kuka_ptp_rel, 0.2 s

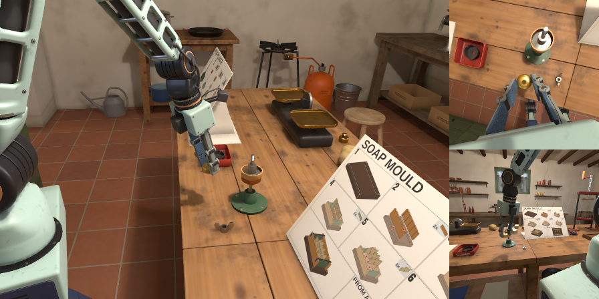R joints 16 14 41 126 -26 29 -149, 451 152 129, 28 7 -96, 23 -97 0, 37. Torso joints 330. Camera 180 -560 577, 36 80 -47, 92 -39 3

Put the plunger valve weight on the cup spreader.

PTP_REL {A1 4.07, A2 -2.70, A3 2.68, A4 -5.23, A5 6.31, A6 6.95, A7 -5.83}
GRIP(0.0)
